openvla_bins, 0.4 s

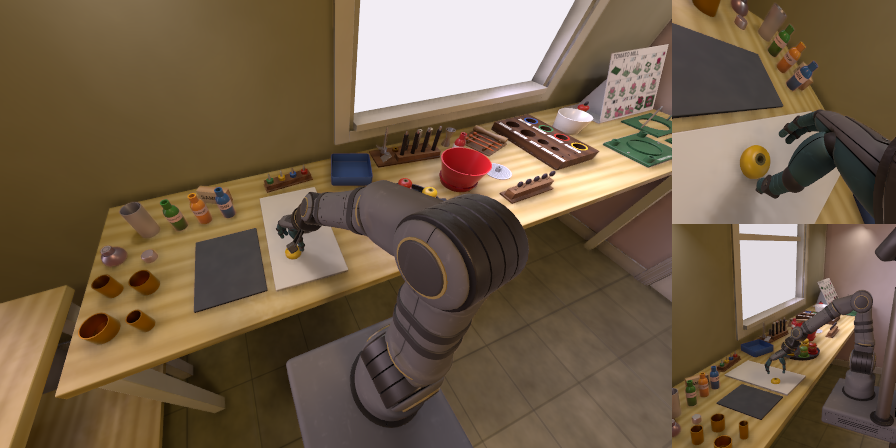R -120 46 684, 0 65 76, -74 -51 44, 59, tips 12 3 105, 20 75 106, 6 75 105. Base. Camera 614, 0 -65 -76

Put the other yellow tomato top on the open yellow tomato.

127 128 129 128 128 128 189 128 128 128 128 128 128 128 128 128 128 128 128
